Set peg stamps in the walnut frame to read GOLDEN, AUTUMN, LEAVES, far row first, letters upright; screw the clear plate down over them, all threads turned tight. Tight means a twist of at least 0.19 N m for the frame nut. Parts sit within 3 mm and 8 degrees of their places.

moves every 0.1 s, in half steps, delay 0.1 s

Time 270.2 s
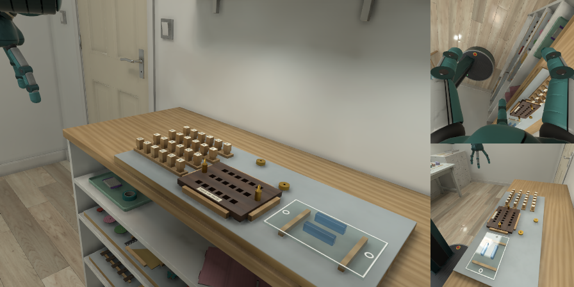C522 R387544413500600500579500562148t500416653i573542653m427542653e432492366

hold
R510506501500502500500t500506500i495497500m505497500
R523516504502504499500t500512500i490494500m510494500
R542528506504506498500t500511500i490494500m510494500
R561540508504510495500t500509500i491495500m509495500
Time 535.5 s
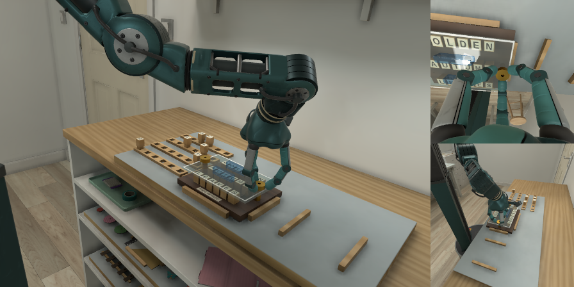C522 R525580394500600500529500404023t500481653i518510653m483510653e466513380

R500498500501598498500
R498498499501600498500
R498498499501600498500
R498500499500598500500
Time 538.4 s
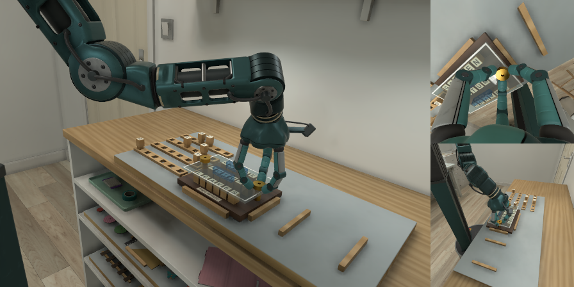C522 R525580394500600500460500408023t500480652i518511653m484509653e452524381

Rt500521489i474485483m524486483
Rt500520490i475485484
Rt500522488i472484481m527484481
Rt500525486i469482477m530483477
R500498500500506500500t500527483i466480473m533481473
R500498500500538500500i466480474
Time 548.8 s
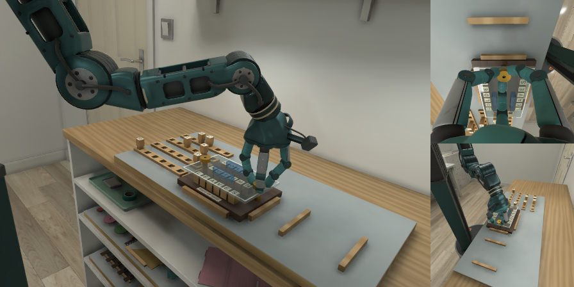C522 R527580394500600500403500474020t500485651i517510652m482511653e443529385

Rt500499500i501501500m499501500
Rt500499499i501501499m498501499
Rt500499499i502501500
Ri502501500
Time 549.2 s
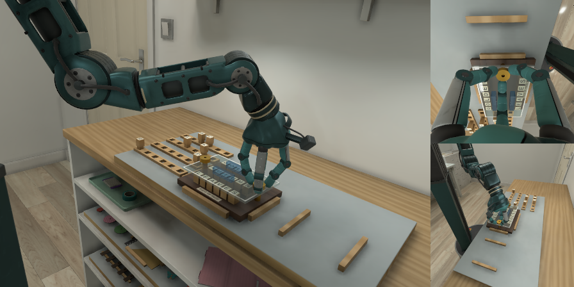C522 R526580394500600500403500475026t500481651i519511652m480511653e443529385

R498498501i501500500
R498490501t500501499
R498476499t500497500i501501500m498501500
R497454495t500489500i507504500m493504500
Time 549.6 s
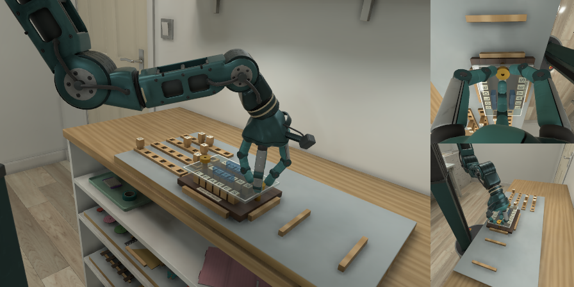C522 R525579394500600500403500475028t500481651i520512652m479512652e443529385

R498436487t500482501i512507500m488507500
R491430466t500485501
R485432444i507504500
R482440426t500497501
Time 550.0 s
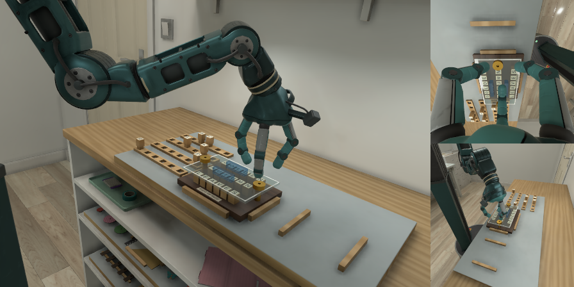C522 R524566389500600500403500475056t500464652i531518652m469518652e444529384

R480450419
R479460423
R482466434
R487476452
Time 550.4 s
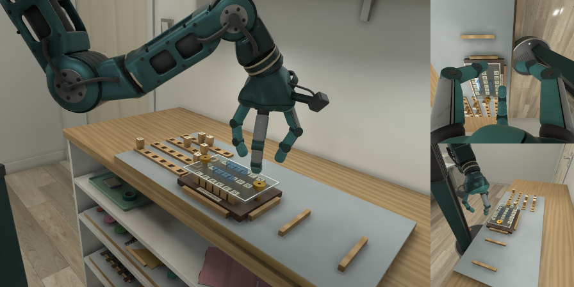C522 R520556373500600500403500475059t500462652i533519652m467519652e444528378

R492486471
R496492486
hold
hold
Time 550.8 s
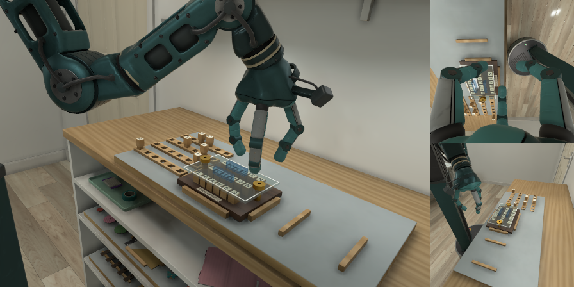C522 R518553367500600500403500475059t500462652i533519652m467519652e445528375

hold
hold
hold
hold
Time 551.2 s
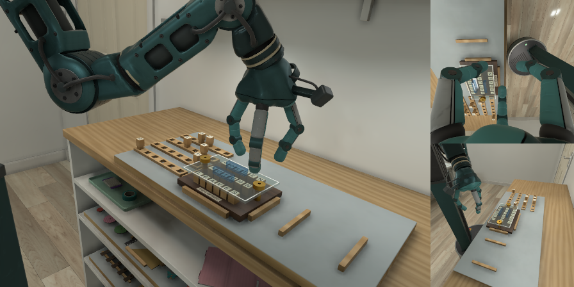C522 R518553368500600500403500475059t500462652i533519652m467519652e445528375

hold
hold
hold
hold
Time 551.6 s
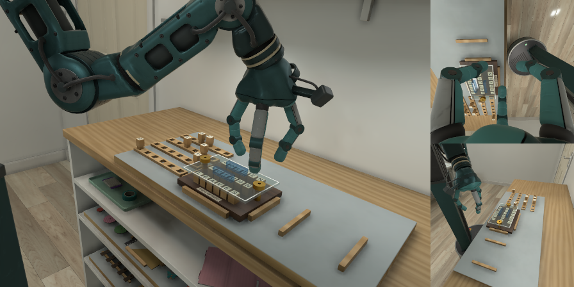C522 R518553368500600500403500475059t500462652i533519652m467519652e445528375

done
